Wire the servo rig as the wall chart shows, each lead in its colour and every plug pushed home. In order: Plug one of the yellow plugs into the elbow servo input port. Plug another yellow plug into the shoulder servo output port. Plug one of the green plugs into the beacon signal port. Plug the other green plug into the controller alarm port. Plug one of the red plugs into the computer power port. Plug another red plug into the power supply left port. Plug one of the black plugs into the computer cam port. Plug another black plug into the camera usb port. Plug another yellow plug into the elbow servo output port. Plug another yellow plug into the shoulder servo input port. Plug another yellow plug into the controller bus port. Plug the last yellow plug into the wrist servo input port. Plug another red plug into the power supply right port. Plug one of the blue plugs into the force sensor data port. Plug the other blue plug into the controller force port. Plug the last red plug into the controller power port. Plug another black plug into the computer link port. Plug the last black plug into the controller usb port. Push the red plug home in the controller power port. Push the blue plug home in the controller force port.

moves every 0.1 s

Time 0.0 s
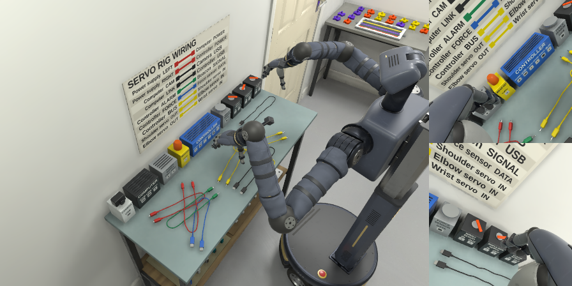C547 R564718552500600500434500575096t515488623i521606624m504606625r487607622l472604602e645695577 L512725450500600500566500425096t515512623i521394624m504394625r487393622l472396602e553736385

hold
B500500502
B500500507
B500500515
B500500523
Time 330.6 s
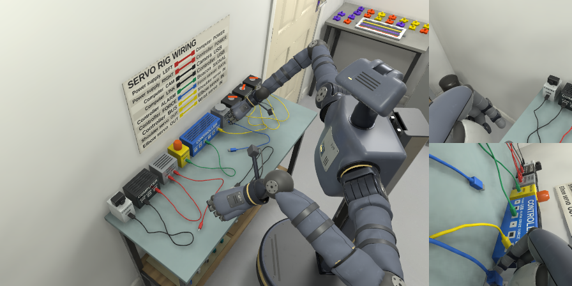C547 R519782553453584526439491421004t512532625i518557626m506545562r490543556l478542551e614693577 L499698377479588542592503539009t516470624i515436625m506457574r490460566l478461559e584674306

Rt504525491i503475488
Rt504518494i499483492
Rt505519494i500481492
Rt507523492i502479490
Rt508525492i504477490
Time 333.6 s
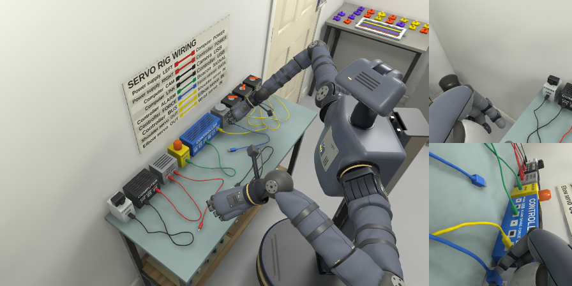C547 R518782553453583530438493422005t514531625i516557626m506545562r490543556l478542551e614694577 L499698377479588542592503539009t516470624i515436625m506457574r490460566l478461559e584674306

R499499503503499497500
R498500502503498497500t501519494i503482493
R497501502504498497500t502522492i504479491
R497500502504499497500t503525491i505477489
R497500502503497498500t503529489i505472487
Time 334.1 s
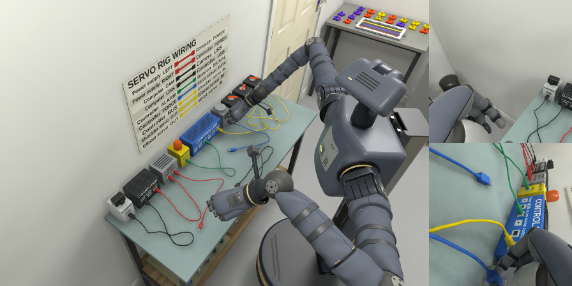C547 R518782554456583534440501420004t514532625i516556626m506545562r490543556l478542551e609689577 L499698377479588542592503539009t516470624i515436625m506457574r490460566l478461559e584674306

R497500504502493498500t504532487i506470485
R496500506501491499500t503533486i506469484
R494500506501492500500
R492500506500495500500 L499500500
R491500507500497500500
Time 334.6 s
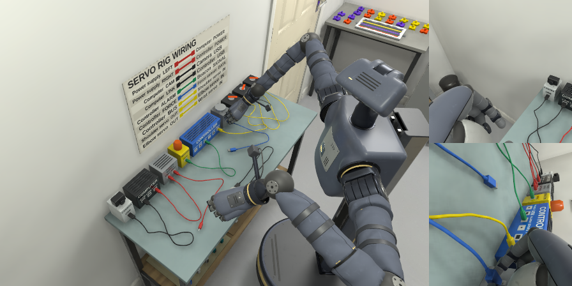C547 R517782555454584529451503413004t516531625i517556626m506545562r490543556l478542551e602683576 L499697377479588542592503538009t516470624i515436625m506457574r490460566l478461559e584674306

R491500508501497500500e488493497
R492500508501494500500 L498501501
R493501508500495500500t499532486i506469483
R493501506501502501500
R494501505501507501500t497532486i506468483
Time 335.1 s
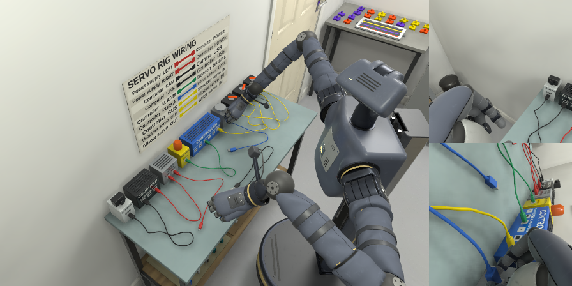C547 R516782555453584527455503411003t518533625i516557626m506545562r490543556l478542551e599681575 L500697377479588542592503539009t516470624i515436625m506457574r490460566l478461559e584674306

R497500504500507501500
R500500503499505502500
R502501501499505502500 L498501502
R502500499499505502500t497531486i506467482
R501500499
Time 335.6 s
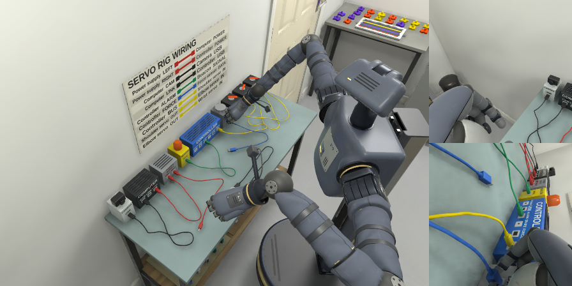C547 R516782555454583530445500416003t514533624i516557626m506545562r490543556l478542551e606686576 L499698377480588542592503539009t516470624i515436625m506457574r490460566l478461559e584674306

R501500499500501500500
hold
hold
hold
hold
hold
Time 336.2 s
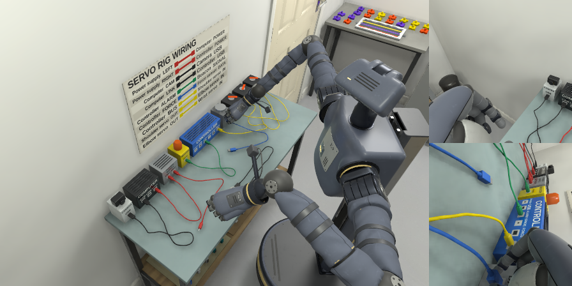C547 R516782555454583531444500417003t513533624i516557626m506545562r490543556l478542551e606687576 L499698377480588542592503539009t516470624i515436625m506457574r490460566l478461559e584674306

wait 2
Rt500518494i503481492
R500499500t500502500i500498500
Rt500499500i500501500
R501498500t500498500i500502500
R505490496t500497499i500503499
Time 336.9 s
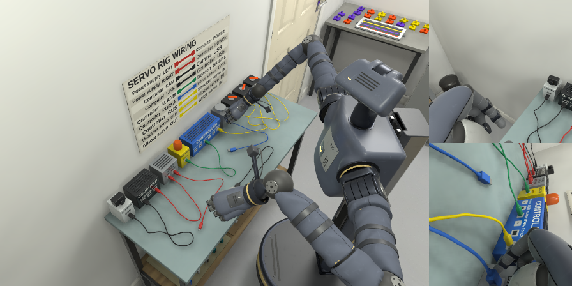C547 R517782555454583531444500417007t513530625i516560627m506545562r490543556l478542551e606687576 L499698377480588542592503539009t516470624i515436625m506457574r490460566l478461559e584674306

R509480490t500494499i499508499m500500502r500499502l500499501
R507472482501501501500t501496500m500499505r500498504l500499503
R502469475503502502500t501499500i499505499m500499504r500497505l501498506
R496471470505503502500i499501500m500499507r500499506l500499504
R493475468508504502500t501502500
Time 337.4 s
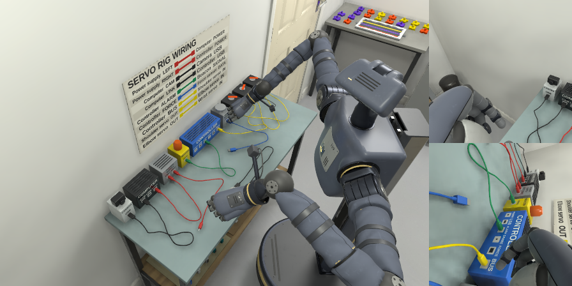C547 R518766542453580537441503419013t514527624i515567625m507543569r490540562l478540556e612681576 L499698377479588542592503539009t516470624i515436625m506457574r490460566l478461559e584674306

R492481466508502500500i500499500m500501504r500500504l500500502
R491486465506500498500m500500502r500500502
R492490465504498496500m500500502r500500502e495581501
R491494461503494494500m500500502r500500502l500500502e486596492
R489496454502487493500m500500502e469585481
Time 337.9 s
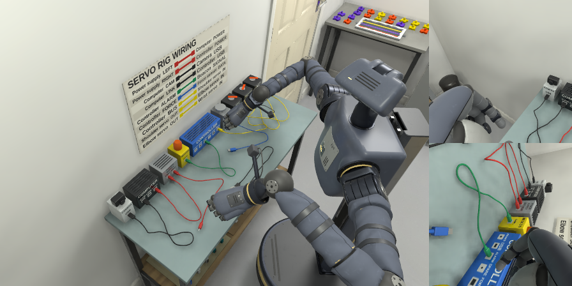C547 R513760522456579542447514417012t515528624i515566625m507543573r490541566l478540558e607713575 L499698378479588542592503539009t516470624i515436625m506457574r490460566l478461559e584674306

R488499451500481493500
R488501451498475494500l501499501 L499500498
R489503453496469496500
R490508456493465499500
R491517461490461504500e485521484
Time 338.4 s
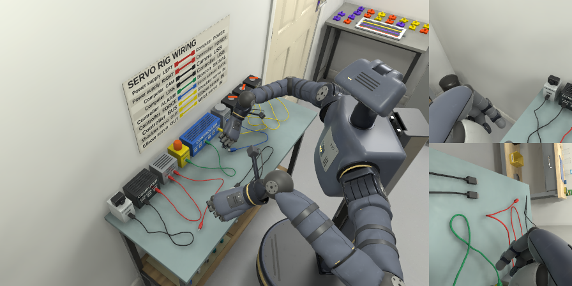C547 R506763494446584508501510401012t515528624i515566625m507543574r490540566l479539559e589734565 L499698377479588542592503539009t516470624i515436625m506457574r490460566l478461559e584674306

R491524467489459508500 L500500501
R493528475490462510500
R494528481491470510500
R495528481495484506500
R496524482499495502500
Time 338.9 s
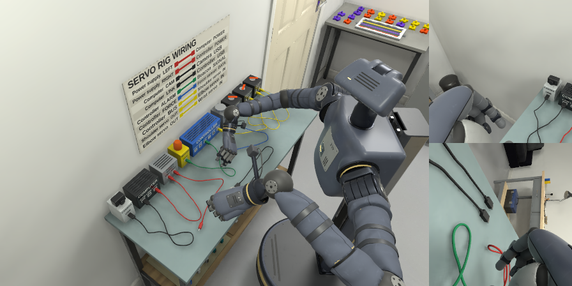C547 R503777479442574466550500413012t515528624i515566625m507543574r490540566l479539559e584746555 L499698377479588542592503539009t516470624i515436625m506457574r490460566l478461559e584674306

R498514489
hold
hold
hold
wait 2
R500500501
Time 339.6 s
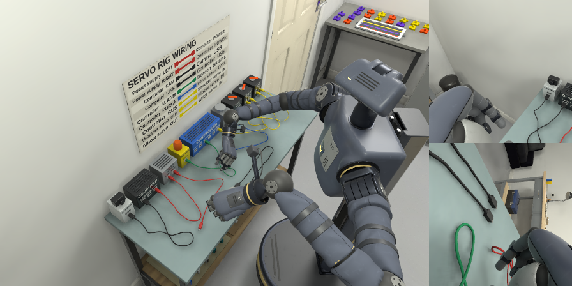C547 R502779478442574467550500413012t515528624i515566625m507543574r490540566l479539559e583748553 L499698377480588542592503539009t516470624i515436625m506457574r490460566l478461559e584674306

hold
hold
hold
B500500498
B500500488
B500500470
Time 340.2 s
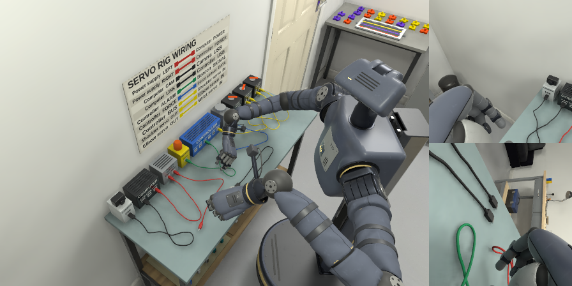C547 R503779480442574468549500413012t515528624i515566625m507543574r490540566l479539559e584748554 L498698379480588543593503537009t516470624i515436625m506457574r490460566l478461559e582674307

L500500502 B500500453
R500500503 L499500504 B500500442
B500500438
B500500441
B500500449
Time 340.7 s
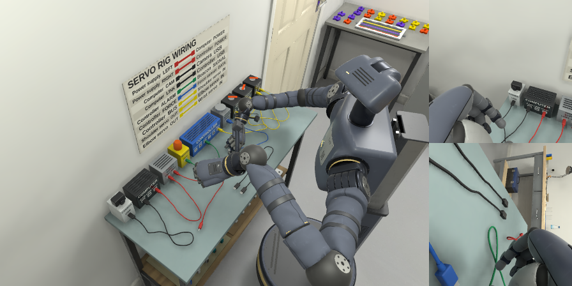C547 R514779505436574480530500405012t515528624i515566625m507543574r490540566l479539559e609748560 L489698408489588546598503517009t516470624i515436625m506457574r490460566l478461559e555674319

B500500463
B500500481
R499500498 L500500498
L500500497
R500500499500500500500
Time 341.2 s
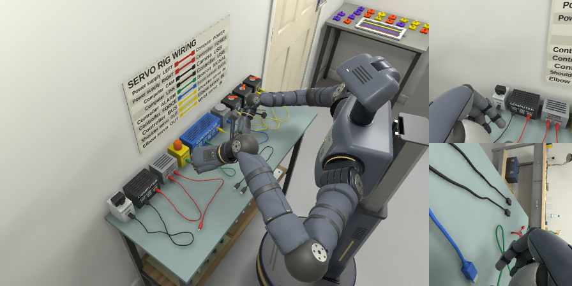C547 R519779512435574485523500403012t515528624i515566625m507543574r490540566l479539559e618748561 L487698417493588546599503510009t516470624i515436625m506457574r490460566l478461559e547674324

R500500500
L501499501
hold
hold
R501501500t500499500i499501500
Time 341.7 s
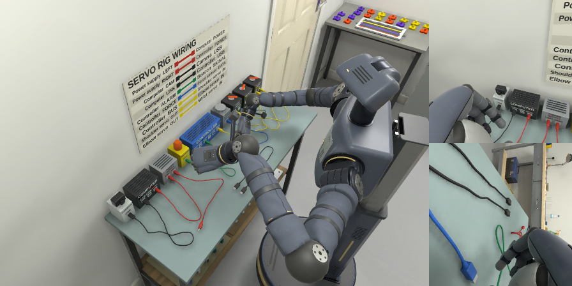C547 R519779512435574485523500403012t515528624i515566625m507543574r490540566l479539559e618748561 L487698417493588546599503510009t516470624i515436625m506457574r490460566l478461559e547674324

R503510500t500498500i499502500
R506519501500499500500i500502500
R505520501
R503517501
R501513500
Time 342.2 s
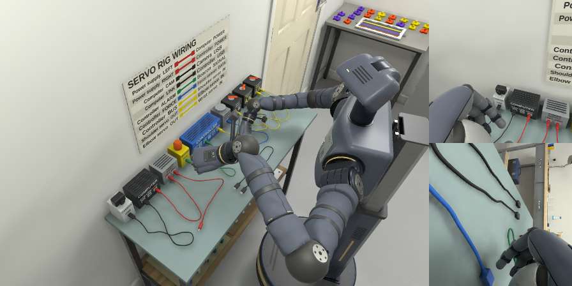C547 R521788513435574484524500403015t515526624i515568625m507543574r490540566l479539559e620750559 L487698417493588546599503510009t516470624i515436625m506457574r490460566l478461559e547674324

R500509500
hold
hold
hold
Rt501505500i500496500
hold
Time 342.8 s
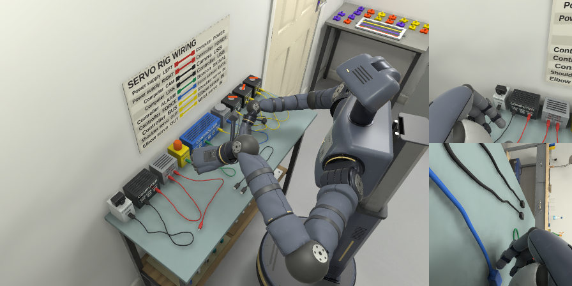C547 R521790513435574484524500403014t515527624i515567625m507543574r490540566l479539559e620751559 L487698417493588546599503510009t516470624i515436625m506457574r490460566l478461559e547674324

Ri500496500
Rt500504500i500495500
hold
Rt500504500i500495500
Rt500504500
Rt500506498i501494498r500500499
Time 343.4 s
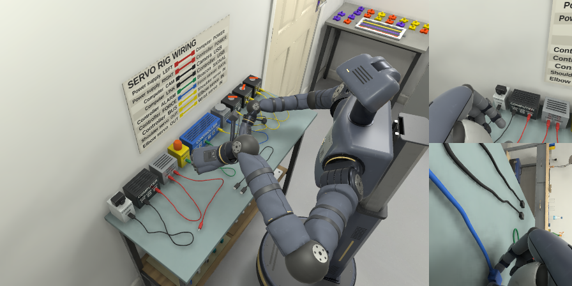C547 R521790513435574484524500403005t515532625i515561626m507543574r490540566l479539559e620751559 L487698417493588546599503510009t516470624i515436625m506457574r490460566l478461559e547674324

Rt502517494i503483493m500500497r500500497l500501498
Rt503527488i505473487l501500497
R500499500t504529487i506472486m500500497r500500497
R500495500i505472486m500500497r500500497l501500498
R500489500m500500497r500500497l500500498
